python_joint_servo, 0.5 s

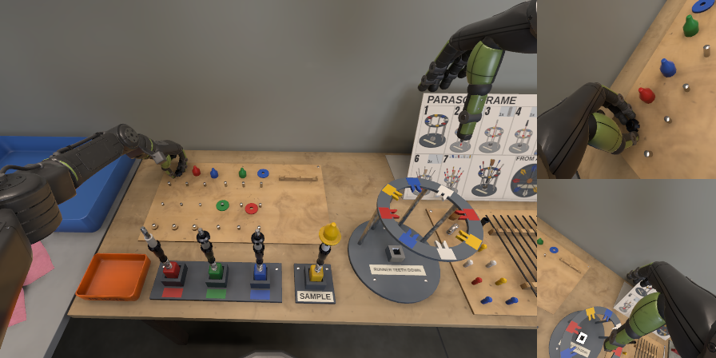R joints 108 63 -69 120 -96 98 -125, 423 -253 412, 0 0 -100, 100 0 0, 96, tips 15 -12 123, 21 106 124, 4 106 125, -13 107 122, -28 104 102. L joints 70 30 -92 34 117 -38 -42, 666 290 15, 0 -1 -100, -86 51 0, 18, tips 15 -27 125, 24 -61 126, 6 -60 126, -10 -40 66, -21 -39 60. Torso joints 419. Base. Head 0 49. Camera 101 -1 619, 66 0 -75, 0 -100 0
right.servo_j([1.884, 1.097, -1.203, 2.086, -1.668, 1.704, -2.186])
right.gripper.move(0.096)
right.move_thumb(0.015, -0.012, 0.123)
right.move_index(0.021, 0.106, 0.124)
right.move_middle(0.004, 0.106, 0.125)
right.move_ring(-0.013, 0.107, 0.122)
right.move_little(-0.028, 0.104, 0.102)
left.servo_j([1.229, 0.524, -1.611, 0.601, 2.034, -0.662, -0.740])
left.gripper.move(0.018)
left.move_thumb(0.015, -0.027, 0.125)
left.move_index(0.024, -0.061, 0.126)
left.move_middle(0.006, -0.060, 0.126)
left.move_ring(-0.010, -0.040, 0.066)
left.move_little(-0.021, -0.039, 0.060)
torso.move(0.419)
base.move(0.000, 0.000, 0.000)
head.move(-0.001, 0.850)

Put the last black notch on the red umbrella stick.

right.servo_j([1.886, 1.098, -1.201, 2.090, -1.666, 1.706, -2.183])
left.servo_j([1.333, 0.680, -1.713, 0.902, 2.021, -0.662, -0.643])
left.gripper.move(0.001)
left.move_thumb(0.017, -0.043, 0.121)
left.move_index(0.023, -0.054, 0.124)
left.move_middle(0.006, -0.055, 0.123)
left.move_ring(-0.010, -0.040, 0.060)
left.move_little(-0.020, -0.040, 0.055)
